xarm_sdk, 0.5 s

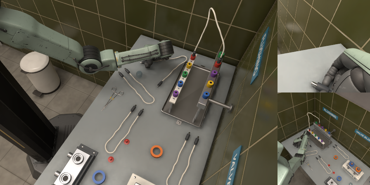R 615 217 857, -20 -2 -98, -8 100 -1, 2, tips 22 39 128, 24 69 130, 8 52 89, -14 48 80. Base. Camera 521 -584 1770, 4 55 -83, 100 -7 0
arm.set_servo_cartesian([615.1, 216.6, 857.5, -179.7, -11.7, -175.6])
arm.set_gripper_position(14)
arm.move_thumb(22.3, 39.4, 128.2)
arm.move_index(24.4, 68.6, 130.2)
arm.move_middle(7.8, 52.0, 89.4)
arm.move_ring(-13.5, 48.3, 79.5)
base.move(0.0, 0.0, 0.0)

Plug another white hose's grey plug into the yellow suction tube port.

arm.set_servo_cartesian([615.0, 216.6, 857.1, -179.7, -11.7, -175.6])
arm.set_gripper_position(3)
arm.move_thumb(27.0, 69.7, 110.3)
arm.move_index(30.7, 42.2, 111.4)
arm.move_middle(7.9, 52.1, 81.1)
arm.move_ring(-13.5, 48.3, 73.2)
